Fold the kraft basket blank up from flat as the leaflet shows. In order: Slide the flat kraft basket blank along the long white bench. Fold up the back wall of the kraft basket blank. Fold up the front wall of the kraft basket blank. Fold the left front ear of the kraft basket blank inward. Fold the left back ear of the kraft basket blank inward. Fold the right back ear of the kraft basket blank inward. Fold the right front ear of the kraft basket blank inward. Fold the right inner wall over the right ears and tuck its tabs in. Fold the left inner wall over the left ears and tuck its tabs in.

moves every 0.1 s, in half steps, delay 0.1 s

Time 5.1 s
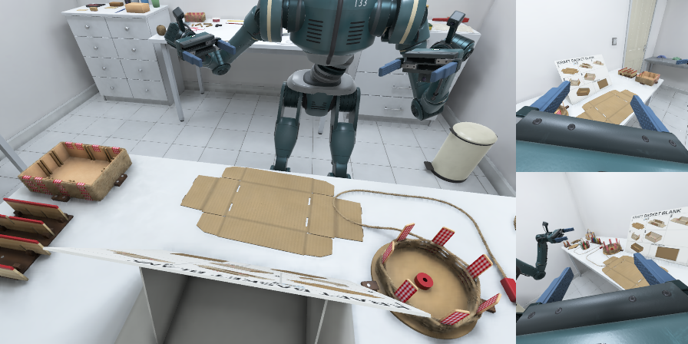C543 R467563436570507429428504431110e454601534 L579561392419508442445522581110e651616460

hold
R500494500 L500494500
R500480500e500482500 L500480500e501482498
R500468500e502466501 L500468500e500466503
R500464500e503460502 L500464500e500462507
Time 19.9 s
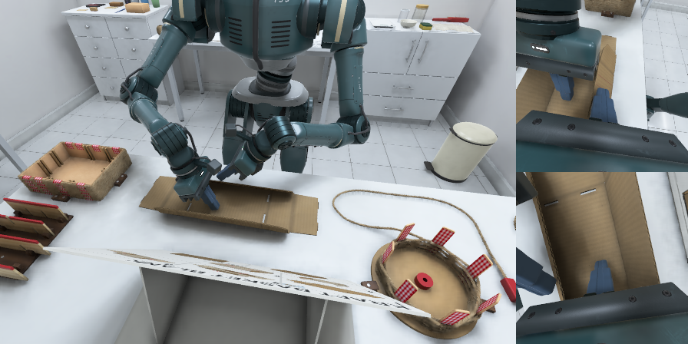C543 R465633356533594491477499403000e408587425 L469623377430571508520509597000e567608411

L541496574516500492500e533510530
L562508545e555502530
L579512512504502498500e569494528
L586514496501502498500
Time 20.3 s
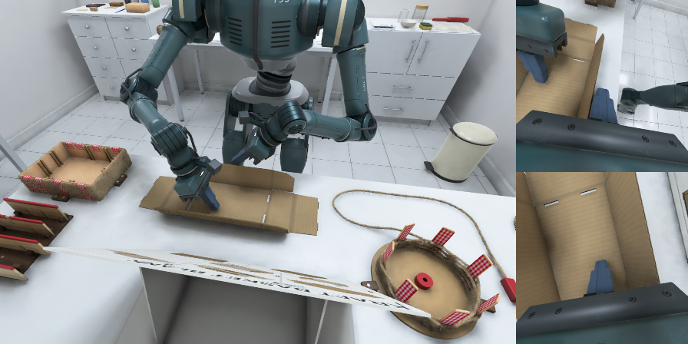C543 R465633356533594491477499403000e408587425 L480622389433573513520501598000e574610417

L587514491
L587514488
L585512484501500498500
L585512482e558474526
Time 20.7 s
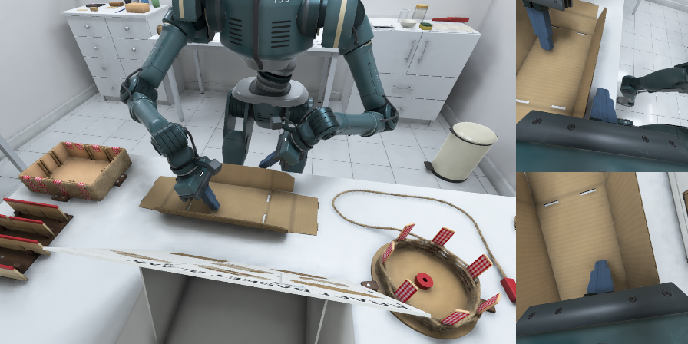C543 R465633356533594491477499403000e408587425 L500625387434573514521500598000e591606423

L583510480
L565508484
L547506485498500499500
L523502493
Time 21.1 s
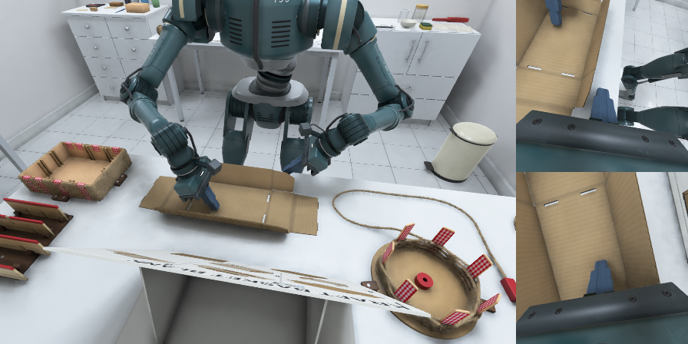C543 R465633356533594491477499403000e408587425 L516627383434574514521500598000e603600428

L507502498
hold
hold
hold
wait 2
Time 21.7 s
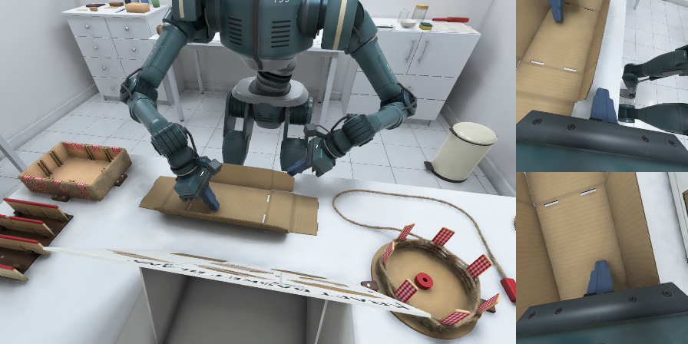C543 R465633356533594491477499403000e408587425 L518627383434574514521500598000e605599429

L500500500
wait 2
L494500462
L486500426501498498500
L469502421
L451504435
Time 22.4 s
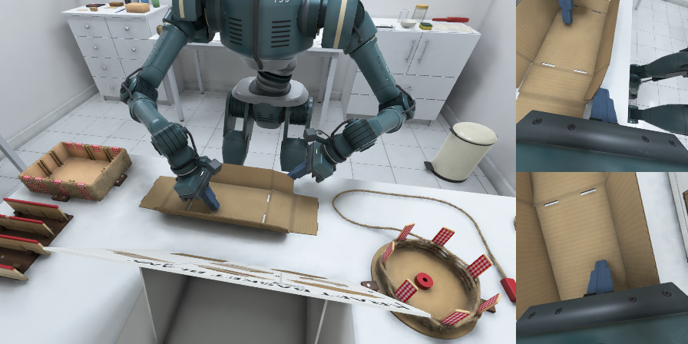C543 R465633356533594491477499403000e408587425 L517627375434574514520500598000e601599423

L430508464e435520460
L419514491e437524480
L427520517
L443522532
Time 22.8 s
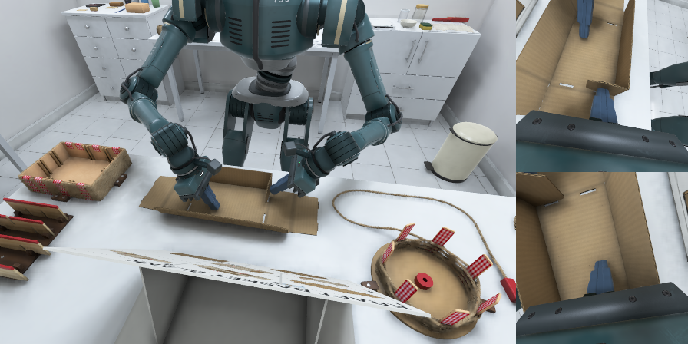C543 R465633356533594491477499403000e408587425 L503629367435575514520499598000e587603414

L464518530
L487512520
L527506488
L562502455
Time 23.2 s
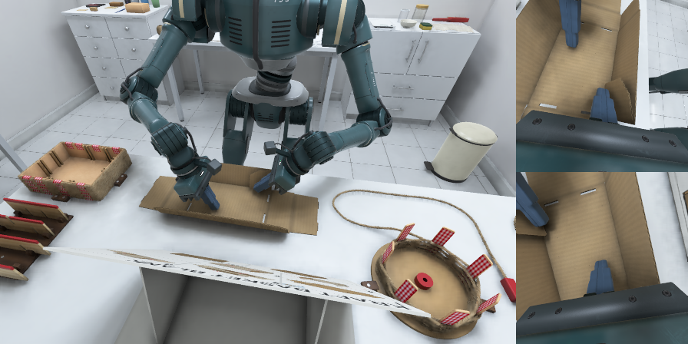C543 R465633356533594491477499403000e408587425 L494632373435575513520500598000e584606416

L575496434
L570494428e515480477
L562494422
L557492415
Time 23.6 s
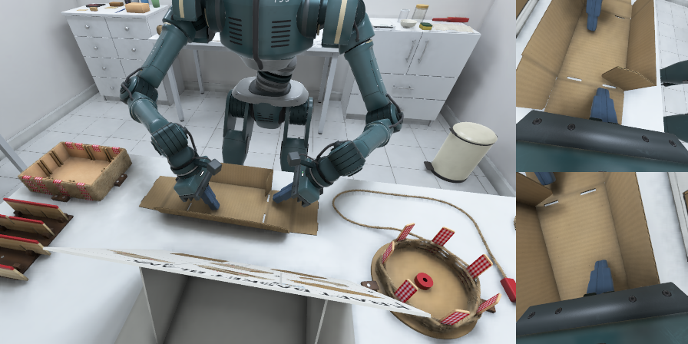C543 R465633356533594491477499403000e408587425 L509632360435574514520500598000e589602412

L546490410
L533488407
L510486407
L487486412499498502500
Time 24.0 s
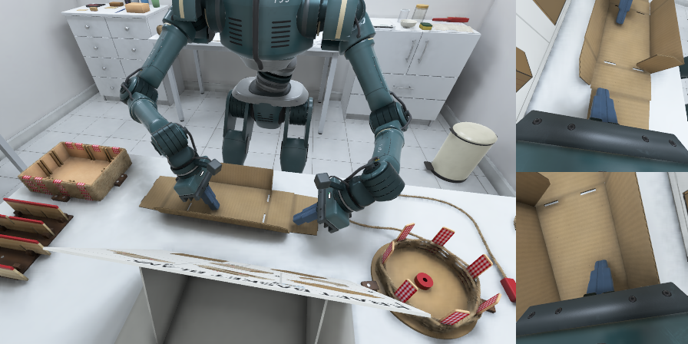C543 R465633356533594491477499403000e408587425 L519630341435574514520499598000e586595401

L451490442
L428494483
L453498532e492522517
L495500569500500497500e536538548
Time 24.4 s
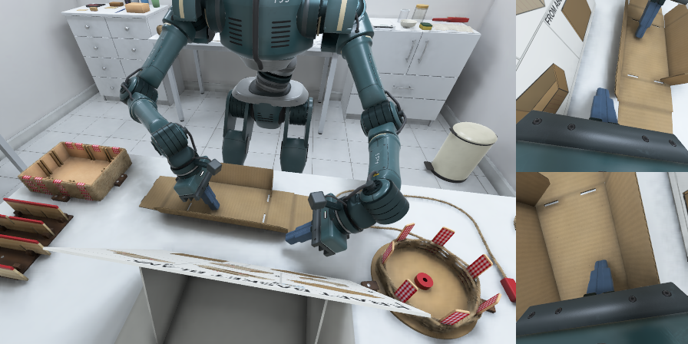C543 R465633356533594491477499403000e408587425 L510627329434574514520500598000e574589391

L500504583498500489500e544534551
L477508580496500482500
L445512562496500479500
L428516535497500478500
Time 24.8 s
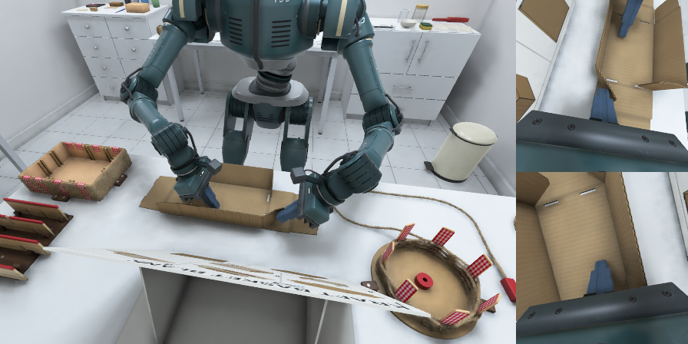C543 R465633356533594491477499403000e408587425 L507627345440579511519501598000e581596400

L423520509497500478500
L433522489497500478500
L453518482497500480500
L473512489498500483510
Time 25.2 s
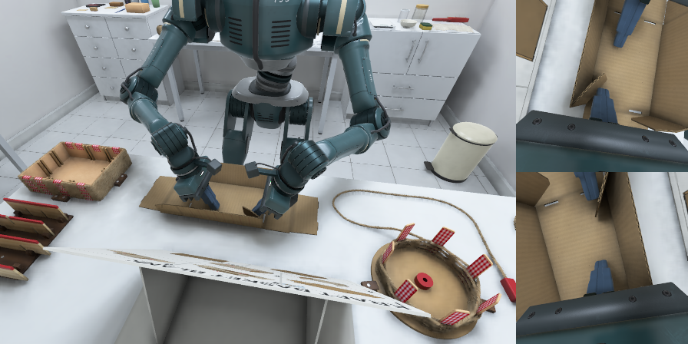C543 R465633356533594491477499403000e408587425 L491631348454589509519500598000e569596395

L481506525496500482509
L480502563496500482519e489516512
L484502573497500480500e491520516
R502510504 L489504567497504480521e490512510
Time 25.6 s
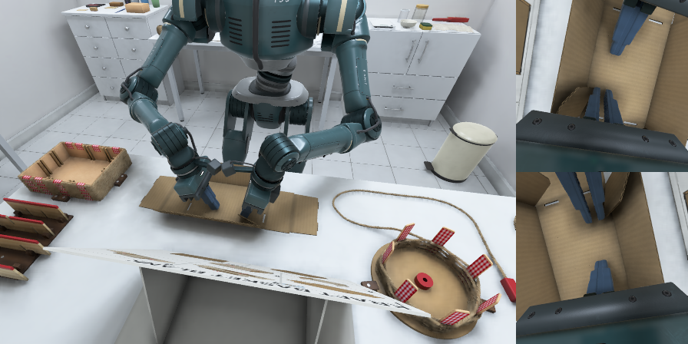C543 R465633356534594491477499403000e408587426 L487632353467594506518500598014e564595394

R500482493 L490514550492508484500
R496448479 L490522530
R486416469510500497500e511464463 L497530508
R455416470504500488500 L501526498
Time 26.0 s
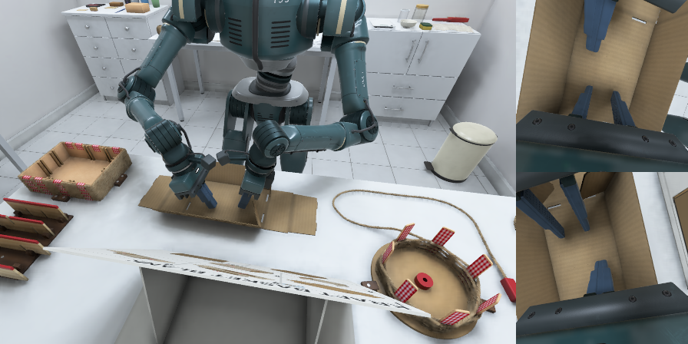C543 R464628355537592489477497403000e406586425 L485633362472596507517498598035e563598396

R428444465499500482500 L504518498
R413474456497500478500
R407502454497502478500
R408522462494502478500 L503518500
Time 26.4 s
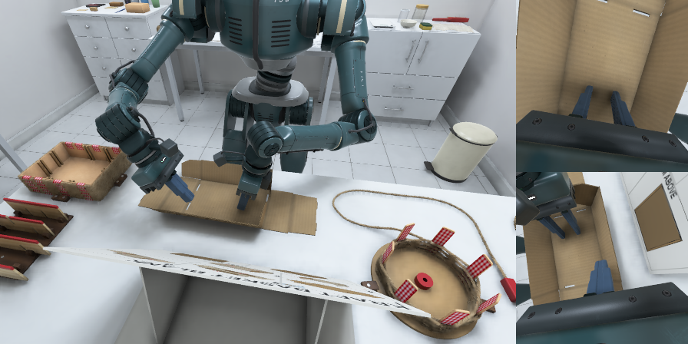C543 R451615347549586489477500403000e402580425 L485635362475597505519500598035e562597396

R419548478494500478500
R432564493496500479500
R461544498497502488500
R488516499498502496500
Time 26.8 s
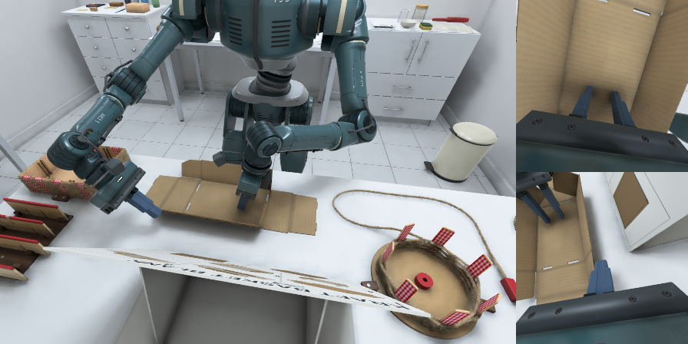C543 R433624343564576485477500403000e402581426 L485635362476597505519500598035e562597396

hold
hold
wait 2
R500502497
hold
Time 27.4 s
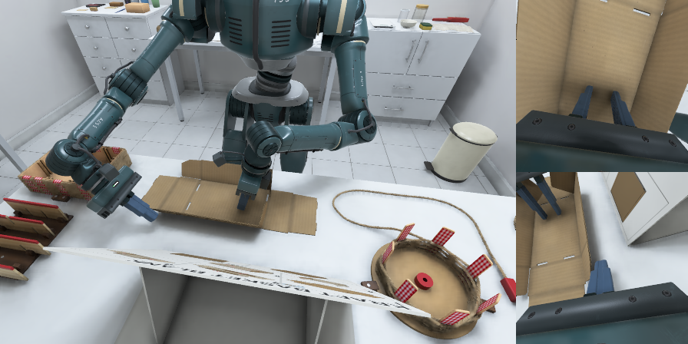C543 R431625343565574484477500403000e402582426 L485635362476597504519500598035e562597396

R500502497
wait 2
R500500536
R507500570
R525502577
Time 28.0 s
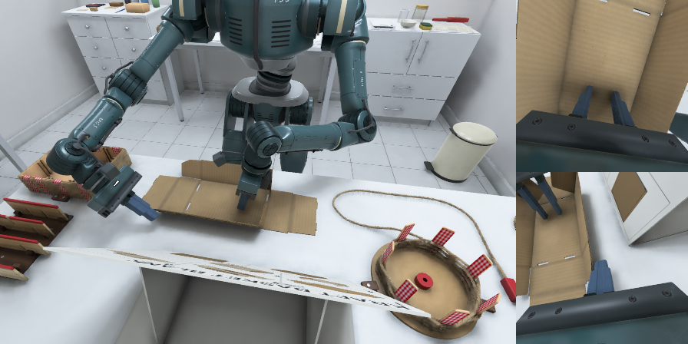C543 R432625345565575484477500403000e400583429 L485635362476597505519500598035e562597396

R551502562501498498500
R573508533e507528523
R582514505
R576520480501500498500
